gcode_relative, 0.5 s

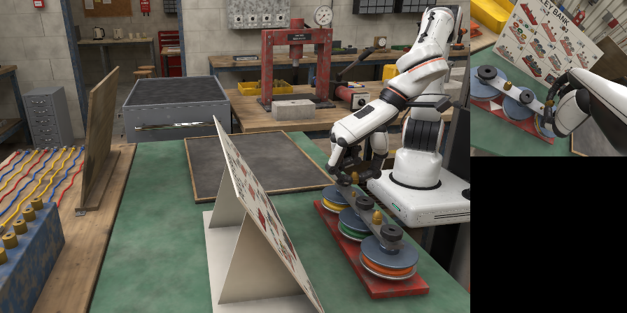R 482 372 119, 0 -1 -100, 100 -4 0, 2, tips 24 50 153, 29 83 156, 9 64 89, -15 61 79, -31 59 72. Base. Camera 854 1090 501, -12 -92 -37, -99 14 -3

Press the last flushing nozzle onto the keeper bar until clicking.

G91 G1 X-1.7 Y4.6 Z-9.2 A0.1 B0.0 C0.1 S0.6
